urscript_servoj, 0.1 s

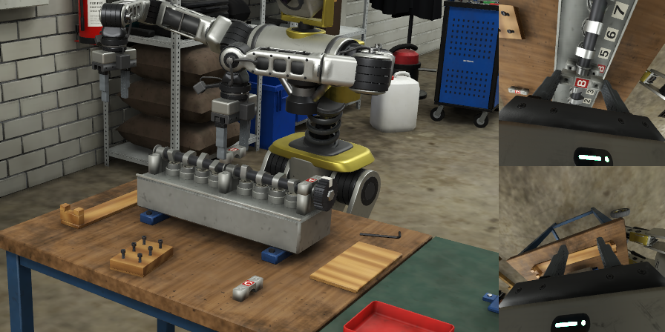R joints 132 70 -123 109 -75 92 -55, 391 -349 226, 0 0 -100, -100 0 0, 54. L joints 100 34 -93 101 99 -91 -16, 438 117 195, 0 0 -100, -99 -14 0, 76. Torso joints 395. Base. Camera 1742 1293 738, -72 -62 -31, -66 75 4
servoj([2.3051, 1.2265, -2.1541, 1.8984, -1.3163, 1.6123, -0.9637]) # right
rq_move(129) # right
servoj([1.7500, 0.5966, -1.6199, 1.7543, 1.7250, -1.5913, -0.2793]) # left
rq_move(80) # left
set_torso([0.395])
set_base([0.000, 0.000, 0.0000])

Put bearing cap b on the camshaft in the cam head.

servoj([1.7405, 0.5938, -1.6241, 1.7552, 1.7157, -1.5832, -0.2784]) # left
rq_move(94) # left
set_base([0.000, 0.000, 0.0002])
